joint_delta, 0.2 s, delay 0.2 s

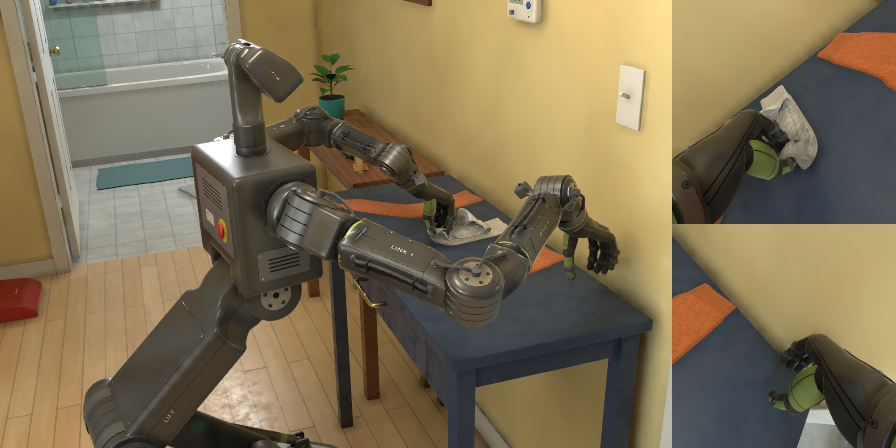R joints 62 58 -48 92 62 -72 21, 576 -346 207, 2 1 -100, 99 10 2, 45, tips 15 17 124, 21 76 126, 4 77 125, -13 78 122, -28 80 109. L joints 91 33 -97 111 50 -73 80, 507 67 162, 2 -1 -100, -99 10 -2, 16, tips 15 -32 125, 21 -63 126, 4 -62 126, -13 -57 122, -27 -60 109. Torso joints 292. Base. Camera -451 -1384 896, 39 84 -38, 89 -44 -5

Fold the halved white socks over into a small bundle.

R500500500500500500500499t500500500i500501500m500500500r500500500l500500500 L499499499499502500499484t500491499i500511499m500509500r500509500l500506500 B500500500
